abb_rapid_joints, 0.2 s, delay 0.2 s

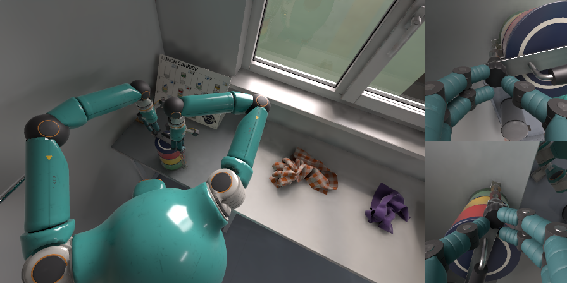R joints 85 70 -55 131 104 -97 -63, 321 -181 222, 0 0 -100, -81 59 0, 8, tips 0 -15 145, 12 9 145, -12 10 145. L joints 127 19 -104 71 129 -73 85, 444 -97 222, 0 -1 -100, -95 -32 0, 9, tips 0 14 145, 12 -14 147, -12 -9 144. Torso joints 483. Base. Camera -151 -88 997, 47 -24 -85, -41 -91 4
T_ROB_R: MoveAbsJ [85.1,69.7,-54.9,130.8,104.1,-97.1,-62.7], vmax, fine, tool0;
T_ROB_R: g_MoveTo 7.5;
T_ROB_R: Set_thumb [0.0,-14.9,145.2];
T_ROB_R: Set_index [11.5,9.5,144.7];
T_ROB_R: Set_middle [-11.5,10.0,144.7];
T_ROB_L: MoveAbsJ [127.0,19.1,-103.7,71.2,128.7,-72.8,84.9], vmax, fine, tool0;
T_ROB_L: g_MoveTo 8.7;
T_ROB_L: Set_thumb [0.0,14.2,145.3];
T_ROB_L: Set_index [11.5,-14.3,146.7];
T_ROB_L: Set_middle [-11.5,-8.9,143.9];
Set_torso [483.2];
Set_base [0.0,0.0,0.0];

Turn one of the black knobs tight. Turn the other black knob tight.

T_ROB_R: MoveAbsJ [87.1,71.8,-58.6,131.7,104.2,-94.2,-10.6], vmax, fine, tool0;
T_ROB_R: g_MoveTo 16.2;
T_ROB_R: Set_thumb [0.0,-14.8,145.1];
T_ROB_R: Set_index [11.5,20.1,149.9];
T_ROB_R: Set_middle [-11.5,19.2,150.0];
T_ROB_L: MoveAbsJ [122.0,20.0,-96.3,71.9,120.8,-76.8,34.8], vmax, fine, tool0;
T_ROB_L: g_MoveTo 15.3;
T_ROB_L: Set_thumb [0.0,14.5,145.6];
T_ROB_L: Set_index [11.5,-13.1,146.4];
T_ROB_L: Set_middle [-11.5,-23.1,151.4];
Set_torso [481.9];
